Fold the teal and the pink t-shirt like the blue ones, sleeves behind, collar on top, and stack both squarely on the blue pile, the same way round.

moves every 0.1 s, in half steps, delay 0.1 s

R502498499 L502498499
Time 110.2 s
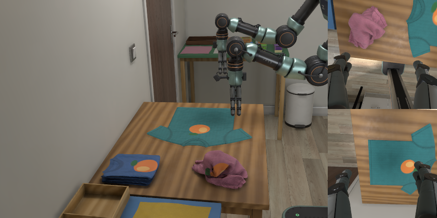C523 R568649715500600500487500401126t500425646i512574647m488574647e644612704 L562650594500600500514500599126t500575645i512426647m488426647e637617584

B498496500
B493485500
B486471500
B480458500
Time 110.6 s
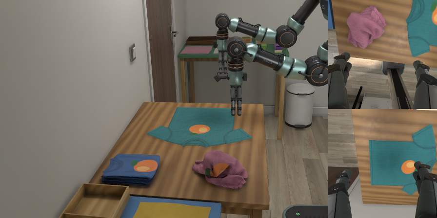C523 R569648716501600501487501401126t500425646i512574647m488574647e645612706 L563651596500600501514499599126t500575645i512426647m488426647e638617586

B476450500
B474445500
B474446500
B478454499
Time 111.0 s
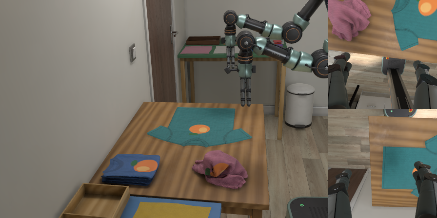C523 R585649741500600500486500401126t500425646i512574647m488574647e660612729 L579650620500600500514500599126t500575645i512426647m488426647e654617609

B483464499
B490478500
hold
hold
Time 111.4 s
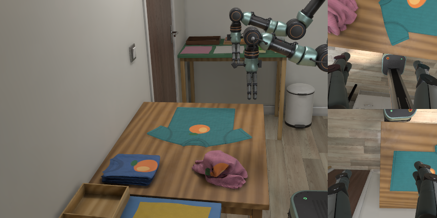C523 R591649751500600499486499401126t500425646i512574647m488574647e666611738 L585650630500600500514500599126t500575645i512426647m488426647e660617618

hold
hold
hold
hold
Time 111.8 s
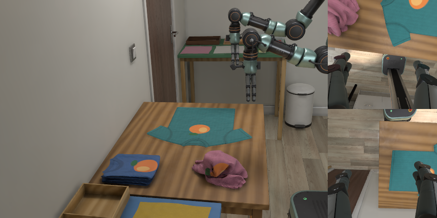C523 R590649748500600500486500401126t500425646i512574647m488574647e666612738 L584651627500600500514500599126t500575645i512426647m488426647e660617618

hold
hold
hold
hold
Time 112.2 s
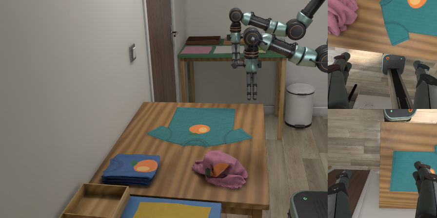C523 R590649749500600500486500401126t500425646i512574647m488574647e666612738 L585650629500600500514500599126t500575645i512426647m488426647e660617618

hold
R504502501 L504502501
R504514501e498516499 L504514501e498516501
R504530501e496532501 L504530501e496532501
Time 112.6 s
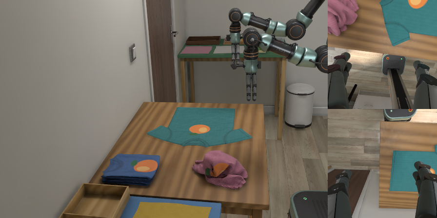C523 R590650749500600500486500401126t500425646i512574647m488574647e666613738 L585652629500600500514500599126t500575645i512426647m488426647e660618618

R502546499e498544499 L502544499e498544499
R501552498e500544500 L501552498e500544500
R502552499e500544500 L501554498e500544500
R502544499e498542499 L502544499e498542499
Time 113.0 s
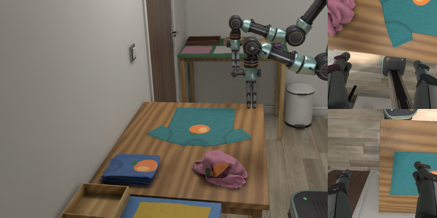C523 R590661749500600500486500401126t500425646i512574647m488574647e667622738 L584662628500600500514500599126t500575645i512426647m488426647e660627618

R502540501e496542501 L504538499e498542501
R502540501e496542501 L504540501e498542501
R502538501e496542501 L502540501e496542501
R502542499e498542499 L500542500e496542501
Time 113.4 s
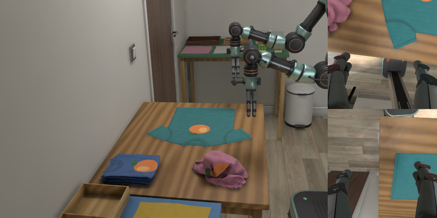C523 R590670749500600500486500401126t500425646i512574647m488574647e667631738 L585671629500600500514500599126t500575645i512426647m488426647e660637618

R502540499e498542499 L501540498e496542499
R502538499e498542501 L502538499e496542501
R502530499e494542500 L504530499e496542501
R502516501e494526500 L502516501e493528502
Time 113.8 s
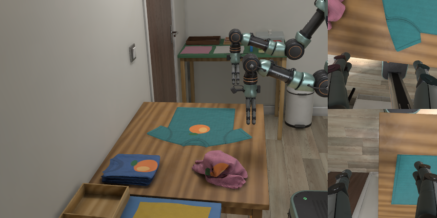C523 R590678749500600500486500401126t500425646i512574647m488574647e666640738 L585679628500600500514500599126t500575645i512426647m488426647e660646618

hold
hold
hold
hold
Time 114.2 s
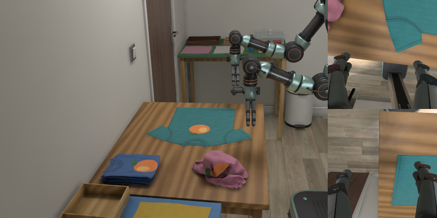C523 R590678749500600500486500401126t500425646i512574647m488574647e666641738 L585680629500600500514500599126t500575645i512426647m488426647e660647618

Rt500501500i500499500m500499500 Lt500499500i500501500m500501500
R499498496500506500500t500509500i500491500m500491500 L501500502500506500500t500491500i500509500m500509500
R496498493500514500500t500512500i500488500m500488500 L500500506500512500500t500488500i500512500m500512500
R493498488500520500500t500511500i500489500m500489500 L499498510502516501500t500489500i500511500m500511500
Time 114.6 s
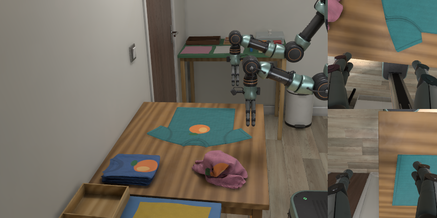C523 R590678749500600500482500402116t500433646i512566647m488566647e666641738 L584680629500600500518500598116t500567646i512434647m488434647e659647619

R490500484500524500500t500508499i500490499m500490499 L498498512502520501500t500492500i500511500m500511500
R489500482500530500500t500507500i500489500m500489500 L498500514502526501500t500493500i500511500m500511500
R489502482500534500500t500506500i500489500m500489500 L499502516500528500500t500494500i500511500m500511500
R489504482500534500500t500506500i500488500m500488500 L499502516500528500500t500494500i500511500m500511500
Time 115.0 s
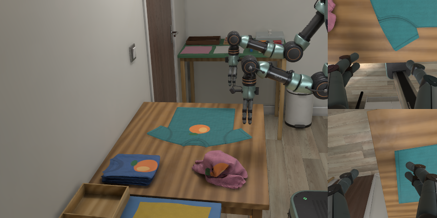C523 R587679745501600500462500407093t500442646i512553647m488553647e664640735 L584680632500600501534499594093t500558646i512447647m488447647e659646621

R489504482499534502500t500507500i500489500m500489500 L499504518502528499500t500494500i500511500m500511500
R488504484499534502500t500508500i500489500m500489500 L497504516502528499500t500493500i500511500m500511500
R490504484500534500500t500508500i500488500m500488500 L498504514502530501500t500492500i500511500m500511500
R490506484500534500500t500509500i500488500m500488500 L500506515502530501500t500491500i500512500m500512500
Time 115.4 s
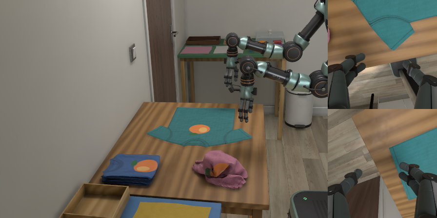C523 R585680742500600500441500419072t500451646i512540647m488540647e662639732 L583681636501600502553498585073t500550646i512460647m488460647e658645623

R490508484500534500500t500509500i500494500m500494500 L500506515502530501500t500491500i500510500m500510500
R492508485500534500500t500509500i500495500m500495500 L500506515500528500500t500491500i500505500m500505500
R492508485500534500500t500510500i500496500m500496500 L500508515500528500500t500491500i500504500m500504500
R492510485502534501500t500500499i500498500m500498500 L500510513502528499500t500489500
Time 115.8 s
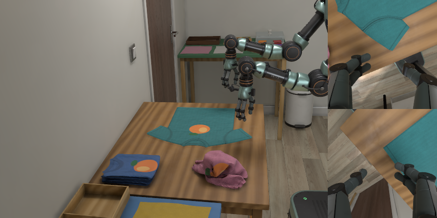C523 R582682739501600500423500436053t500461646i512532647m488532647e660638730 L582683639502600502570497572054t500539646i512468647m488468647e658645626

R492512485501534502500t500506499i500493499m500493499 L500510513502530499500t500495499i500506499m500506499
R494512486499534502500t500504500i500499500m500499500 L500512513502530501500t500497500i500501500m500501500
R496514486500532500500 L500512513502528501500t500497500
R495514488500534500500t500501500i500501500m500501500 L500514513502528501500
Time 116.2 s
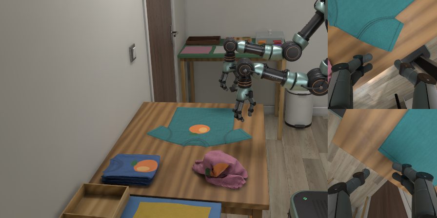C523 R580685736500600500410500457045t500466645i512529647m488529647e659637728 L582686641503600503583496556045t500533646i512471647m488471647e657644627

R495514488500534500500t500503500i500501500m500501500 L500514513502528501500i500499500m500499500
R495516488500534500500t500502500 L501514511502528501500
R498518487500534500500 L501516511501528498500
R498518487499534502500 L503518511501530498500
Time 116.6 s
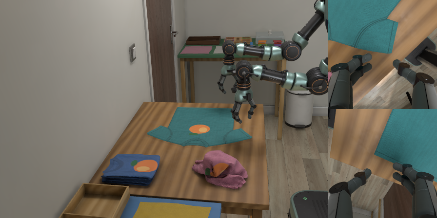C523 R579689733500600500402500480044t500468645i512530647m488530647e658637727 L582690644504600504592495538043t500531646i512470647m488470647e657644628

R497520489499534502500 L503518511502530501500
R499520489500532500500 L502518509502528501500
R499522489500534500500 L503520509502528501500
R499522489500534500500 L502520509502530501500
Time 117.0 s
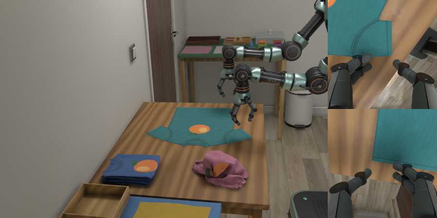C523 R578694731500600500400500505044t500469645i512530647m488530647e658636726 L582694646505600504598495517043t500531646i512470647m488470647e657644629

R499526489500532500500 L503524509502528501500
R499538489500520500500 L502536509500518500500
R500550492499508502500 L504550507
R502550494 L503550505
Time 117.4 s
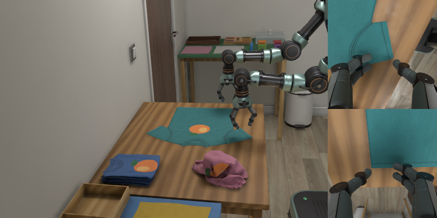C523 R578702729500600500402500520044t500469645i512530647m488530647e657635725 L582702648506600503600494504043t500531646i512470647m488470647e657643630

R503540497 L503540503
R502520499 L502522501
R502506499 L502506501
R502498499
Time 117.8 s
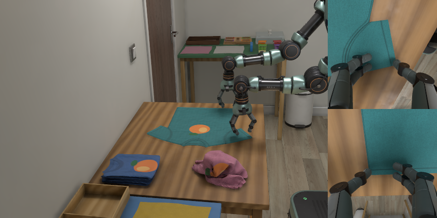C523 R578708728500600500402500520044t500469645i512530647m488530647e657635725 L582708649506600503600494504043t500531646i512470647m488470647e657643630

hold
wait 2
R504496499 L504496499
hold
hold
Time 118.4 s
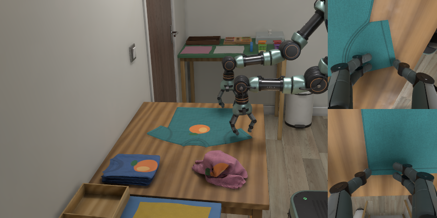C523 R578707728500600500402500520044t500469645i512530647m488530647e657635725 L582707649506600504600494504043t500531646i512470647m488470647e657644630

hold
R502500501 L502500501
R502504501 L500504500501500502500
R502508501 L499508502501500504500
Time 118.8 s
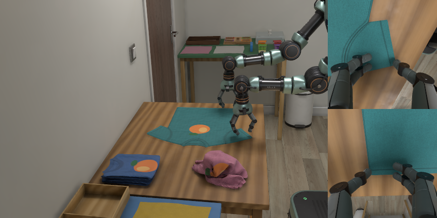C523 R578708728500600500402500520044t500469645i512530647m488530647e657635725 L582708649505600504600494504043t500531646i512470647m488470647e657644630

R500510500 L500510500
R500510500 L502512501499500504500
R502512501 L500514500500500506500
R502512501 L502514501
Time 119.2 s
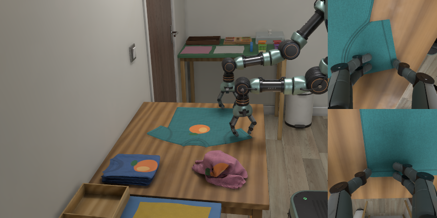C523 R578711728500600500402500520044t500469645i512530647m488530647e656634726 L581711649502600504600498504043t500531646i512470647m488470647e658644630

R502512501 L502512501499500504500
R502508501 L502508501499500502500
R502506499 L502506501
R502502499
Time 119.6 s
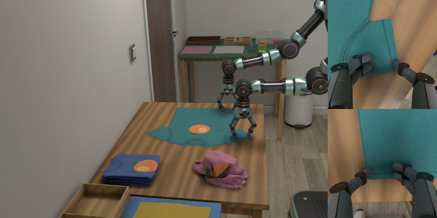C523 R578713729500600500402500520044t500469645i512530647m488529647e655634726 L581713649500600503600500504043t500531646i512470647m488471646e659644630

Lm500499500
Lt500500499
Rm500501500
Rt500504500i500496500m500496500 Lt500495500i500504500m500503501
Rt500505500i500495500m500495500 Li500505500m500504500
Rt500505500 Li500505500
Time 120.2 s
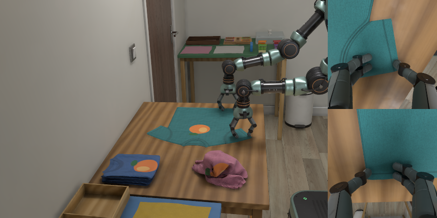C523 R577713729499600500402499520041t500470645i512528647m488528646e655634726 L581713649500600503600500504040t500529645i512472647m488472646e659644630

R502500499501500498500t500505500i500495500m500495500 L504502499t500495500i500505500m500505500
Rt500505500i500495500m500495500 Lt500495500i500505500
R504500499t500505500i500495500 Lt500495500i500505500m500504501
Rt500505500i500495500m500496500 Lt500495500i500505500m500504500
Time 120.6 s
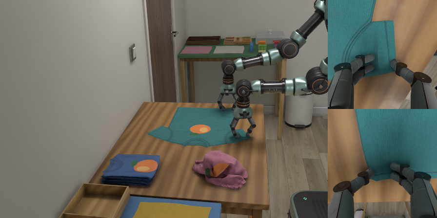C523 R577713729500600500402500520029t500476645i512523646m488523646e654633726 L581713649500600503600500504030t500524646i512477647m488476646e659644630

Rt500505500i500495500m500496500 Lt500495500i500505500m500505500
Rt500505500i500495500m500496500 Lt500495500i500505500m500505500
Rt500505500i500495500m500496500 Lt500495500i500506500m500505500
Rt500505500i500495500m500496500 Lt500495500i500506500m500504500
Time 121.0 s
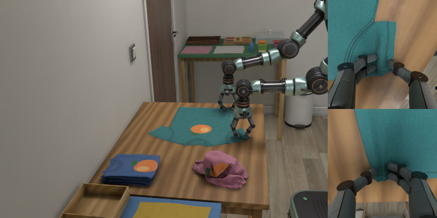C523 R577713729500600500402500520019t500482645i512518646m488519646e655633726 L581713649500600503600500504019t500518646i512482647m488481646e659644630

Rt500505500i500495500m500496500 Lt500495500i500506500m500504500
Rt500505500i500495500m500496500 Lt500495500i500506499m500504500
Rt500505500i500495500m500496500 Lt500495500i500506499m500504500
Rt500505500i500495500m500496500 Lt500495500i500506499m500504500
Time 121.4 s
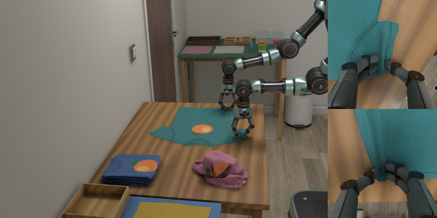C523 R577713729500600500402500520009t500488646i512513647m488514646e655633726 L581713649500600504600500504008t500512645i512488647m488485646e659644630

Rt500505500i500495500m500496500 Lt500495500i500505500m500504500
Rt500505500i500495500m500496500 Lt500495500i500504500m500504500
Rt500506500i500494500m500496501 Lt500495500i500505500m500504500
Rt500506499m500495500 Lt500495500i500505500m500504500
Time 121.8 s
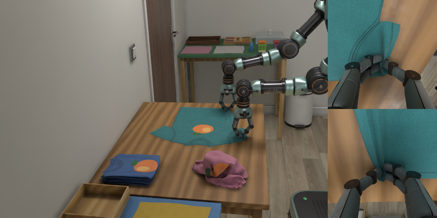C523 R577713729500600500402500520002t500491646i512510647m488511647e655633726 L581713649500600504600500504000t500508646i512492647m488489646e659644630

Rt500502499i500493499m500494500 Lt500500499i500506499m500505500
Ri500498498m500493499 Lt500500499i500507499m500505500
Rm500493499 Li500503499m500506500
Ri500499499m500492499 Lm500506500
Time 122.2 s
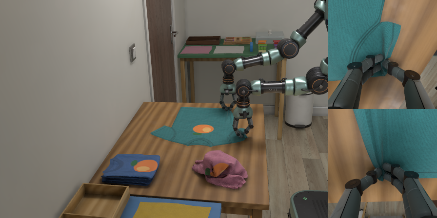C523 R577713729500600500402500520000t500491647i512509647m488508648e654633726 L581712649500600504600500504000t500509646i512495648m488492647e658644630

Rt500512495i500491497m500492496 Lm500507499
Rt500520490i500484494m500486493 Lt500495498i500506498m500505498
Rt500527485i500479490m500481489 Lt500486493i500513494m500511494
Lt500478488i500519491m500517491
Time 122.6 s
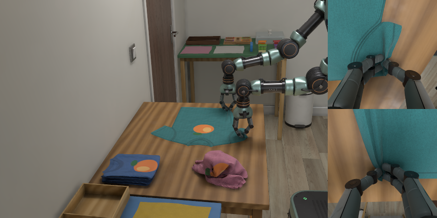C523 R577713729500600500402500520000t500492646i512506647m488506647e654633726 L581713649500600503600500504000t500509646i512496647m488495647e658644630

Rt500525485 Lt500476486i500520489m500519490
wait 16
R502492499499500502500 L504490499504500501500
R502480499497500503500 L502476499508502500500
R503466497496498505500 L501458498512502502500
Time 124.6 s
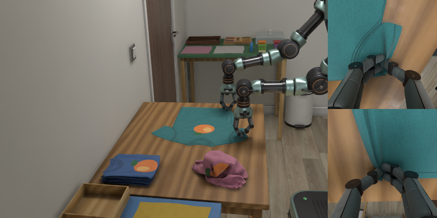C523 R577711728499600499402499520000t500493646i512506647m488506647e656635726 L581711649500600506600500503000t500508645i512496647m488495647e660645629

R502456499496498507500 L499446498513502504500
R501452496497498511500 L498436499514502510500
R501452498498498514500 L494432500510502516500
R499456498500500515500 L489430501507502517500
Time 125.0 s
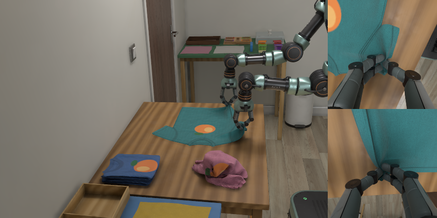C523 R577702728492600497402492519000t500493646i512506647m488506647e662639725 L580699649493599515600507502000t500508645i512497647m488495647e663647627

R496458499500500515500 L485430502506502516500
R494460500500500515500 L482434503506502516500
R494460500500500515500 L480434502506500516500
R494460500500500515500 L479432502507500517500
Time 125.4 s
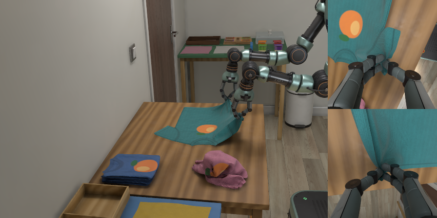C523 R575694728481598496403482519000t500493646i512506647m488506647e666642723 L576685650482597519598518502000t500508645i512497647m488495647e664647628

R492460500500500515500 L479432502507502517500
R492460500500500515500 L479434502507502519500
R492458500500500515500t500524486 L479434502505502518500
R494454500500500515500 L480434502506500516500
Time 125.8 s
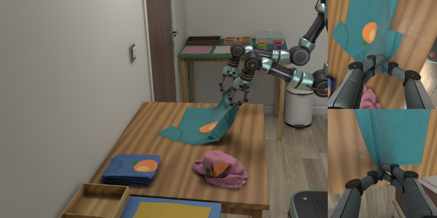C523 R573686728471596496406472519000t500493646i512506647m488506647e668643722 L571671650470593523595531502000t500508645i512497647m488495647e662647627

R494454500497500516500 L482436503506500516500
R498470499 L491460502503500511500
R500486500
hold
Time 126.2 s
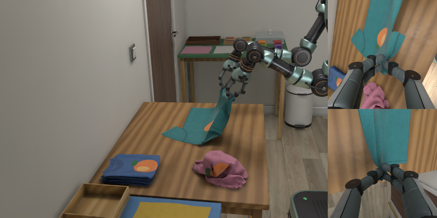C523 R572680728465593495408466519000t500493646i512506647m488506647e670644722 L568663651463589525592538502000t500508645i512497647m488495647e661646628

hold
L502498499
hold
hold
hold
